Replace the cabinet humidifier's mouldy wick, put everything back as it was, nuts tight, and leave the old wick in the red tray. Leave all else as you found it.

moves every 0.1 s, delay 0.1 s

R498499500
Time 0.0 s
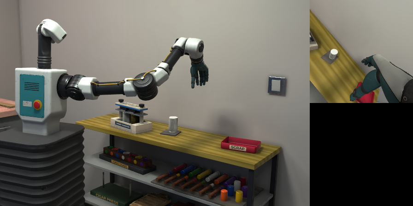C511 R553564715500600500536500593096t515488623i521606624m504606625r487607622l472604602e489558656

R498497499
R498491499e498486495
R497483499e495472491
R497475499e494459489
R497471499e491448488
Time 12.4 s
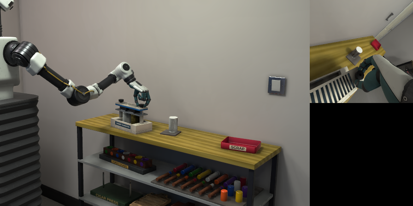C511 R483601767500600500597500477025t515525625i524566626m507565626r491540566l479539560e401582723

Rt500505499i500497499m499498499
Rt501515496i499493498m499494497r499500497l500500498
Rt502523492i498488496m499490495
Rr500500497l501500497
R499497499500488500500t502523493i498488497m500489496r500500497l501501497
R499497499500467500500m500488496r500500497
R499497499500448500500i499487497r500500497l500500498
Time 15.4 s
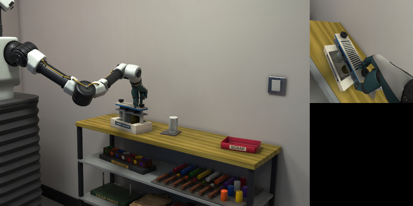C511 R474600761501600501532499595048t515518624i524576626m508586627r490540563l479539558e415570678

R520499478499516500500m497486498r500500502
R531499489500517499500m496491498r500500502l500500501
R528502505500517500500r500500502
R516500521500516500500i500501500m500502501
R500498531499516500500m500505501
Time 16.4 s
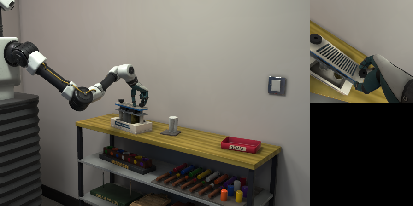C511 R475600767501600500575499566047t516518624i523577625m506583626r490540566l479539560e407583694

R490499475500515501500i500499500m500490499
R506499470499516501500i500499500m498490499
R519500474499517500500m497493499
R526501489499516500500m498499500
R524499507500516500500m499502500
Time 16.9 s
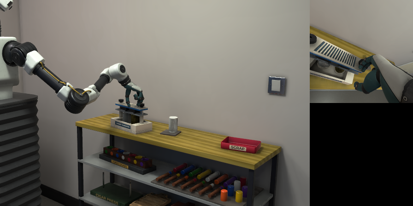C511 R474600757501600501589499546039t515518624i524572625m507571625r490540566l479539560e408582687

R516499525500516501500i500504501m500504501
R504499535500516501500i501505501
R490498539499515500500
R479498533499514500500i501500500m500501500
R472497519500514500500
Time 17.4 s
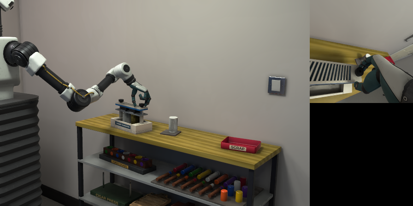C511 R479600768500600500598500522045t516518624i524577626m506579626r490540566l479539560e401585714

R473498510500515500500i500499500m500494499
R482499512500516500500i500498499m499490498
R500498515499516500500m499493499
R524498510500515500500i500499500
R537498495500515500500m500501500
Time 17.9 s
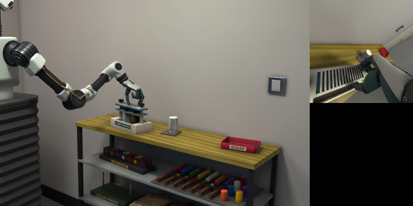C511 R473600776500600500600500497042t515518624i524575625m506573625r490540566l479539560e396584727

R529498475500515500500
R513497467500513500500
R501497475500508499500
hold
hold
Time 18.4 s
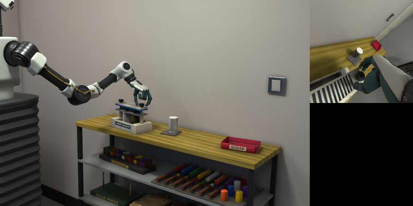C511 R483600766500600500597500478043t515518624i524575626m506575625r490540566l479539560e401582723

hold
hold
hold
hold
R499497498
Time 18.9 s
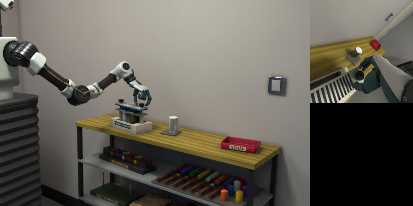C511 R483600767501600500597499477043t515518624i524575626m506575625r490540566l479539560e401581724

hold
hold
hold
R498498500t500505500i500494500m500496500
hold
R498498500t499505500i500494500m500496501
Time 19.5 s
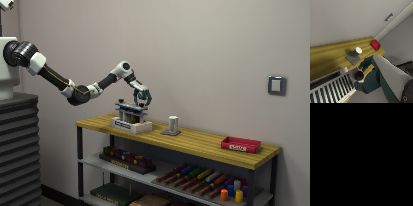C511 R483600767501600500597499478036t516521625i524571626m506572625r490540566l479539560e401581723

R498499500t499505500i500494500m500496501
Rt500504500i500494500m500495500
Rt500505500i500494500m500494500
Rt500502500i500498500m500494500
R498498500500496500500t500500499m500494500
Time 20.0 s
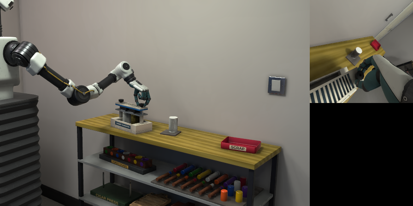C511 R483600767501600500597499477025t515525625i524565626m506566626r490540566l479539560e401581723

R499498500500478500500t500505499i499496499m500498499
R499499499500456500500t501511498i499493498m500497498r500500498l500500498
R498498499500442500500t501513497i499493498m500496497r500500497l501500497
R497498498500439500500t501514497i499493498m500495498
R498498499500441500500t501514497i499492498m500494498r500500497l501501497
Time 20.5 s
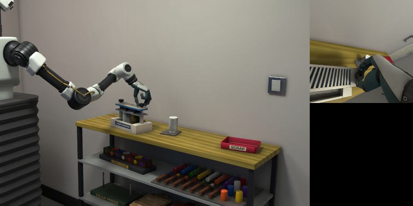C511 R483600767500600499590500543023t515526624i524564626m506565625r490540563l479539557e406582705

R498498499500442500500t501515496i498491497r500500497
R498498500501445500500m499493497l500500498
R498497499501448500500r500500497l500500498
R499497499501452500500l500500498
R499497499500457500500
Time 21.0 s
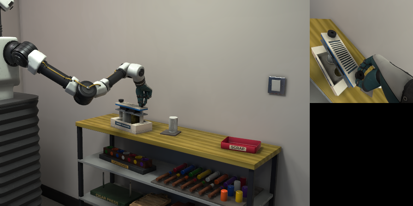C511 R483600767501600499523500597023t515527624i524565626m506565625r490540559l479540554e416571699

R499497499500460500500r500501498l500501498
R499497499500464500500
R498495500501476500500
R498493500500489500500t499514496r499501499l500501499
hold
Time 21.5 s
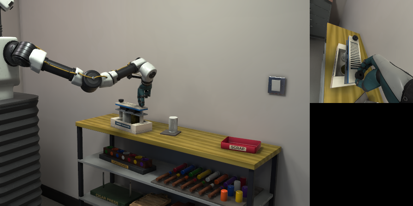C511 R483599767500600500476500597023t516527624i524564626m506565625r490541557l478541552e419560712

R498495499
Ri499491498r500501499
hold
hold
R498491499
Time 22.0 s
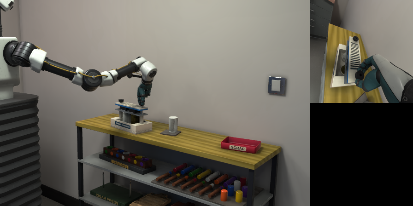C511 R483599767500600500476500597023t515527624i524564626m506565625r490542556l478542551e419560713

R497486500500502500500
R496484503500507500500
R491488509500513500500
R483490523500517500500
R475492536500518500500
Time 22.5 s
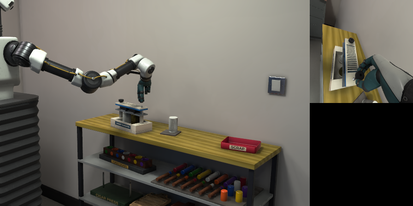C511 R480594771500600499490501600023t514527624i524564626m506565625r490542556l478542551e418564710

R470493548501517500500
R468493553501515500500
R467494554500513500500
R467495553500512500500
R467497552500513500500
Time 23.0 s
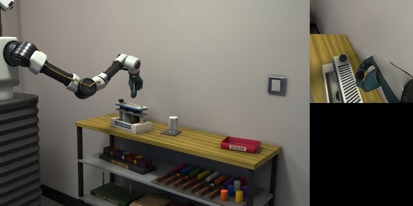C511 R466592795500600500515500599023t514527624i524564626m506565625r490542556l478542551e408573725

R468498552500515500500
R468502551500517500500
R469508550500519499500t502515497r500501499
R472516545500520499500
R475522539500521499500
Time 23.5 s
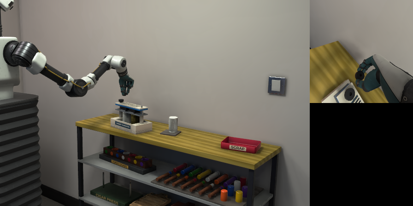C511 R452595820500600500543500590023t514526624i524564626m506565625r490543556l478542551e391575745

R481529530500521499500
R486535522500521499500
R491544513500521500500
R495550506500520500500
R498556501500520500500
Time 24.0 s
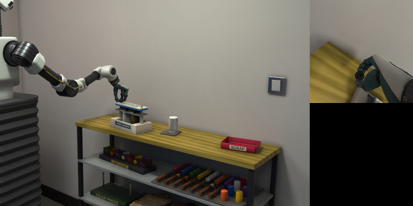C511 R446614830500600499571501570023t514526625i524564626m506565625r490543556l478542551e379577752

R499556499500518499500
R498549499501515499500
R498537500501510499500
R499524500501506500500
R499515499
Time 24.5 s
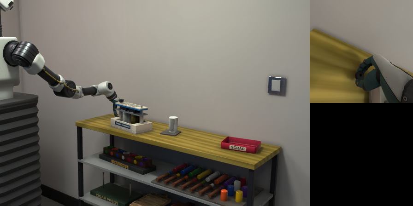C511 R446636830500600500585500553023t514526625i524564626m506565625r490543556l478542551e377576754

hold
R499501499500500499500
Rt503515496
hold
hold
